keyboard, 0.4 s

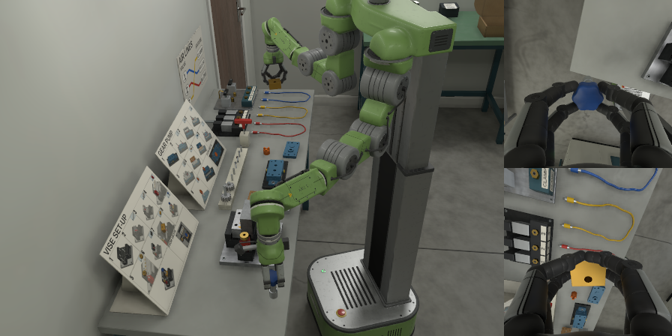R 35 978 2040, 0 100 1, 100 0 8, 0, tips 18 -9 139, 18 2 137, -18 32 147, -18 -33 147. L -17 982 841, 0 100 0, -10 0 100, 27, tips 18 21 145, 18 -22 145, -18 -20 145, -18 20 145. Base. Camera 1196, -4 59 81, 100 7 0

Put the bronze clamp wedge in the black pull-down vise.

R> a54 s80 e10 z3 thumb 0 1 -1 index 0 -1 -1 middle 0 2 0 ring 0 -2 0 L> s1 x15
